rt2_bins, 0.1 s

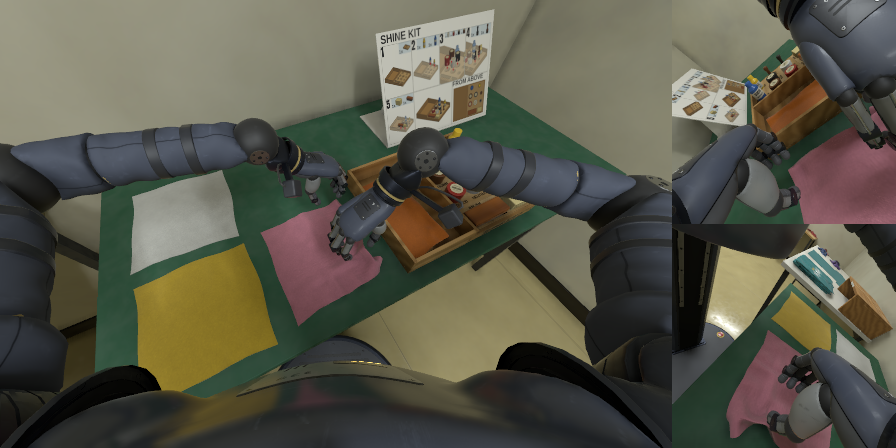R 342 -63 83, 0 -2 -100, -41 91 -2, 39, tips 15 20 124, 21 74 125, 4 74 125, -13 74 121, -28 76 110. L 484 -2 80, 2 -6 -100, -41 91 -7, 38, tips 15 -21 125, 21 -74 125, 4 -73 125, -13 -74 122, -28 -76 109. Base. Head -3 57. Camera 120 -4 526, 54 -3 -84, -5 -100 0

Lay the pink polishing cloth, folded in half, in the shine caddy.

0 125 133 131 130 129 128 131 128 128 128 128 129 128 128 129 128 128 128 128 128 128 128 126 133 132 129 129 128 139 128 127 128 128 129 128 128 128 128 128 128 128 129 128 128 128 128 128 128 128
